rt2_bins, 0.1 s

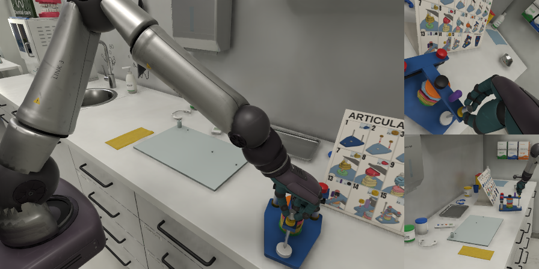R 415 -392 150, 0 0 -100, 53 -85 0, 8, tips 16 35 124, 24 59 125, 7 57 125, -10 40 58, -21 39 53. Base. Camera -4 -484 549, 68 56 -48, 63 -77 -1

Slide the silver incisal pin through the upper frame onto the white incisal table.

0 128 128 139 128 128 128 255 128 128 128 128 128 128 128 128 128 128 128 128 128 128 128 128 128 128
